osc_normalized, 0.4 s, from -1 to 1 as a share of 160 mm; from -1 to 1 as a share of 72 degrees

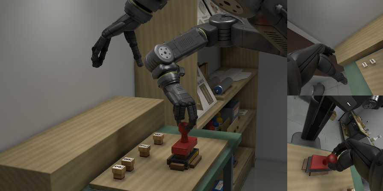R 421 -73 131, 0 0 -100, -77 64 -1, 26, tips 12 18 104, 20 57 105, 5 56 105, -9 35 47, -18 35 43. L 542 128 339, 0 0 -100, -100 0 0, 81, tips 13 10 103, 18 -89 104, 3 -90 105, -11 -90 102, -24 -88 86. Base. Camera 237 1081 506, 24 -94 -24, -97 -25 -3

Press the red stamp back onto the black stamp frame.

[0.003, 0.006, -0.047, 0.000, -0.010, 0.014, 0.71, 0.000, 0.000, 0.000, 0.000, 0.000, 0.000, 0.000, 0.000, 0.000, 0.000, 0.000, 0.000, 0.000, 0.000, 0.000, 0.000, 0.000, 0.000, 0.000, 0.000, 0.000, -1.00, 0.000, 0.000, 0.000, 0.000, 0.000, 0.000, 0.000, 0.000, 0.000, 0.000, 0.000, 0.000, 0.000, 0.000, 0.000, 0.000, 0.000, 0.000]
